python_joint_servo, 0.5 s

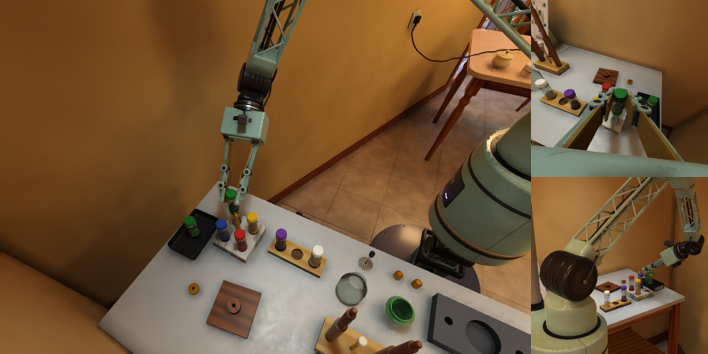R joints -11 54 104 72 58 27, 718 418 171, -20 79 -59, 97 24 0, 29. Torso joints 153. Camera 416 755 771, 32 -56 -76, -88 -47 -2
arm.servo_j([-0.199, 0.939, 1.815, 1.263, 1.014, 0.465])
arm.gripper.move(0.029)
torso.move(0.153)

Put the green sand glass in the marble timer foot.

arm.servo_j([-0.200, 1.023, 1.801, 1.313, 0.988, 0.383])
arm.gripper.move(0.000)
